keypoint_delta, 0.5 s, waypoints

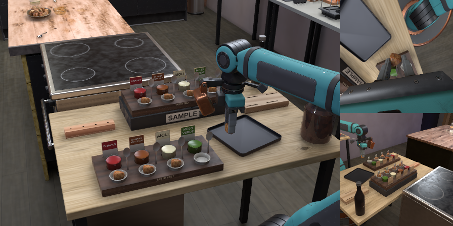R 178 648 1054, 1 100 0, 12 0 -99, 30. Camera 1587, 0 50 87, 100 0 0

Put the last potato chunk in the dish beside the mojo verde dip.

R472491469476501482526500514
